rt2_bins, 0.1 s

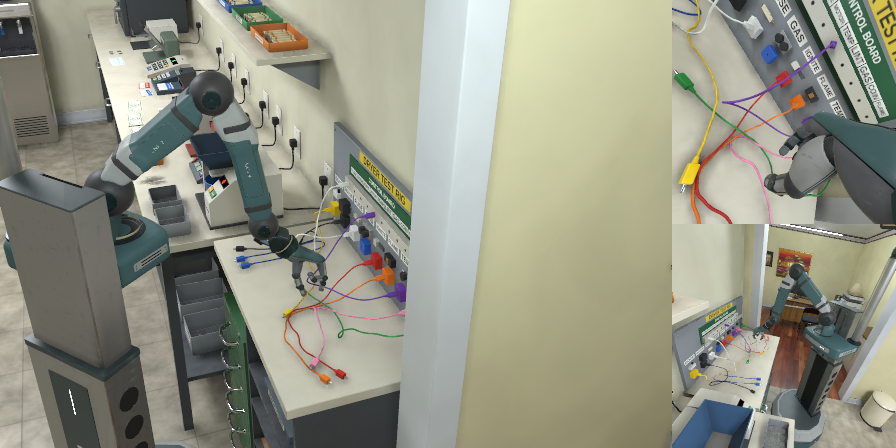R 353 -369 932, -13 -20 -97, 83 -56 0, 20, tips 15 22 124, 15 72 126, 6 44 74. Base. Camera -946 -1194 2007, 75 44 -50, 50 -86 0

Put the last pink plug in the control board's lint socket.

0 126 127 128 129 127 124 205 128 130 128 128 126 128 128 128 128 128 128 128
